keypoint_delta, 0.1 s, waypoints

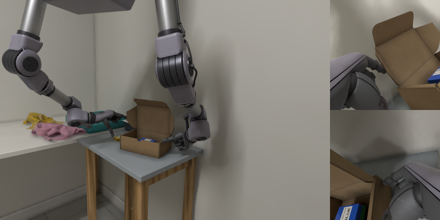R 37 332 919, -84 44 33, 49 33 80, 71, tips 15 -14 122, 25 100 126, 5 43 74, -11 40 66, -27 37 59. L -228 291 1019, 61 69 39, -58 72 -37, 71, tips 15 12 123, 26 -104 125, 5 -44 74, -11 -40 66, -27 -38 60. Base. Camera 391, 1 19 98, 100 -4 0

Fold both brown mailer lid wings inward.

R497502499508506513495495490t496506502i500505498m500500501r500500500l500500500 L501499501502504489515498482t500499501i500499500m500500500r500500500l500500499 B500500500
